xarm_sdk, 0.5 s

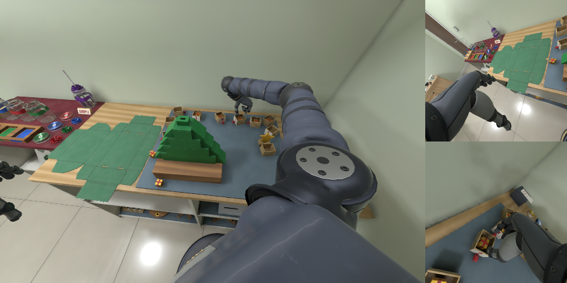R 493 -628 88, 0 0 -100, -46 -89 0, 23, tips 15 21 124, 15 73 125, 6 44 73, -10 40 65, -21 39 59. L 460 180 332, 0 0 -100, -100 0 0, 96, tips 15 12 123, 21 -106 124, 4 -106 125, -13 -107 122, -28 -104 102. Base. Head -42 50. Camera 109 -52 618, 48 -43 -77, -67 -74 0
right.set_servo_cartesian([492.9, -628.3, 88.2, 179.9, 0.1, -27.2])
right.set_gripper_position(201)
right.move_thumb(14.8, 20.6, 123.9)
right.move_index(15.1, 73.1, 125.3)
right.move_middle(6.2, 43.5, 73.3)
right.move_ring(-9.6, 40.4, 65.3)
right.move_little(-21.4, 39.0, 58.6)
left.set_servo_cartesian([460.5, 179.8, 331.6, 179.9, 0.0, -89.9])
left.set_gripper_position(850)
left.move_thumb(15.1, 12.0, 123.1)
left.move_index(21.1, -105.7, 124.2)
left.move_middle(4.0, -106.2, 125.3)
left.move_ring(-12.5, -106.9, 121.5)
left.move_little(-28.1, -104.4, 102.2)
base.move(0.0, 0.0, 0.0)
head.move(-41.8, 49.9)

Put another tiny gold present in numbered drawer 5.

right.set_servo_cartesian([446.7, -593.9, 136.3, 179.7, 0.1, 5.6])
right.set_gripper_position(220)
right.move_thumb(14.8, 19.2, 123.8)
right.move_index(15.2, 74.4, 125.1)
right.move_middle(6.2, 43.5, 74.2)
right.move_ring(-9.7, 40.4, 65.0)
right.move_little(-21.3, 39.1, 59.2)
left.set_servo_cartesian([459.7, 179.8, 331.9, 180.0, 0.0, -89.9])
